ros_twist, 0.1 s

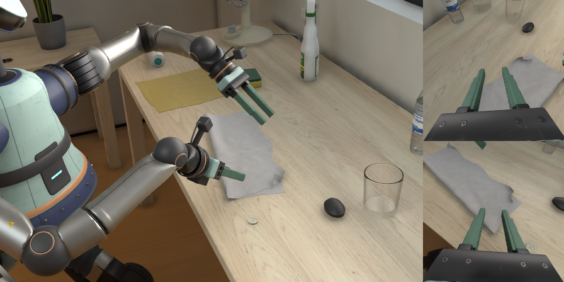R 485 190 59, 20 76 -62, 97 -26 0, 35. L 488 389 109, 74 -6 -66, -8 -100 0, 36. Camera 945 -752 745, -41 76 -50, 90 44 -7

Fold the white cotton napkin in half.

right_twist: {linear: {x: 0.133, y: 0.136, z: 0.033}, angular: {x: 0.15, y: -0.05, z: 0.03}}
right_gripper: {position: 0.035}
left_twist: {linear: {x: -0.110, y: 0.248, z: 0.009}, angular: {x: -0.02, y: -0.04, z: -0.19}}
left_gripper: {position: 0.033}
